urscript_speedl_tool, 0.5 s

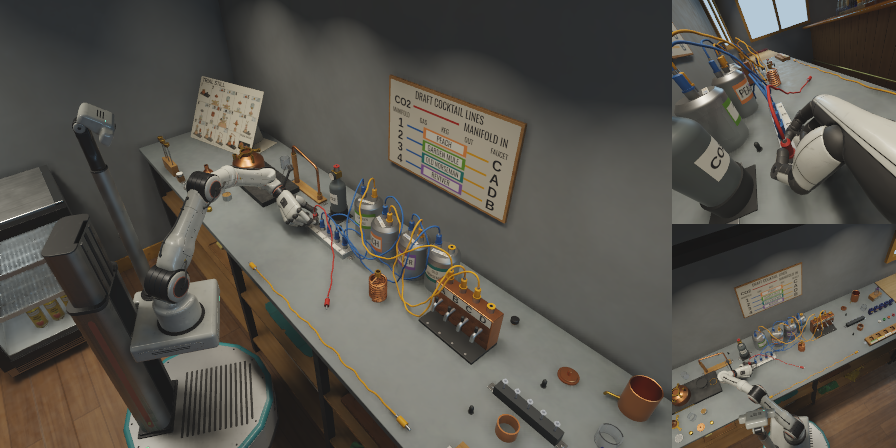R -146 1179 1573, 78 63 3, 7 -4 -100, 0, tips 27 51 151, 26 82 154, 9 63 90, -14 60 80, -31 60 72. Base. Camera 2029, -4 61 79, 100 6 0

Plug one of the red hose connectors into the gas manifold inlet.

speedl(in_tool([0.025, 0.005, -0.016, 0.00, 0.00, 0.00]), a=5)
rq_move(255)
set_thumb([0.000, 0.000, 0.000])
set_index([0.000, 0.000, 0.000])
set_middle([0.000, 0.000, 0.000])
set_ring([0.000, 0.000, 0.000])
set_little([0.000, 0.000, 0.000])
set_base([0.000, 0.000, 0.002])
